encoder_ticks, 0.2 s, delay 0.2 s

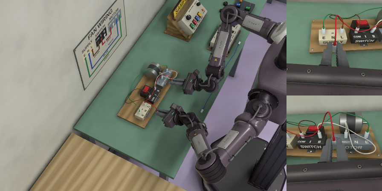R joints 88 13 -130 109 1 -84 -54, 525 30 91, 95 11 -30, 11 -99 0, 8. L joints 90 79 -135 130 22 -40 -102, 503 239 101, 87 -13 -48, -15 -99 0, 8. Torso joints 698. Base. Camera 87 1097 1667, 28 -48 -83, -88 -48 -2
3052,2191,566,3283,2064,1090,1436,8,3073,2942,514,3525,2293,1587,882,8,698,0,0,2048

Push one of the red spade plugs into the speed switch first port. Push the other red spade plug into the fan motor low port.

3003,2105,550,3092,2079,1074,1469,0,2856,2762,634,3458,2632,1448,698,0,700,0,0,2048
